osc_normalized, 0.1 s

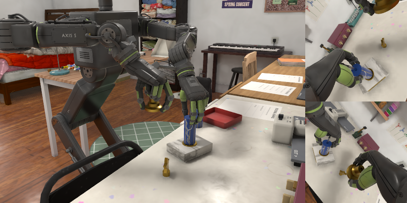R 530 -338 961, 0 1 -100, 93 37 0, 43, tips 15 16 125, 23 74 125, 6 73 126, -10 43 56, -22 42 50. L 558 -174 874, -1 0 -100, -87 50 0, 32, tips 15 -23 124, 24 -70 125, 6 -70 125, -10 -40 63, -21 -40 57. Base. Camera 944 -902 1211, -56 76 -32, 81 59 -2

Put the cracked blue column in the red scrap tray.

[0.000, 0.000, 0.000, 0.000, 0.000, 0.000, 0.41, 0.000, 0.000, 0.000, 0.000, 0.000, 0.000, 0.000, 0.000, 0.000, 0.000, 0.000, 0.000, 0.000, 0.000, 0.000, 0.000, 0.000, 0.058, 0.000, 0.000, 0.000, 0.64, 0.000, 0.000, 0.000, 0.000, 0.000, 0.000, 0.000, 0.000, 0.000, 0.000, 0.000, 0.000, -0.001, 0.000, -0.006, 0.000, 0.000, 0.000]
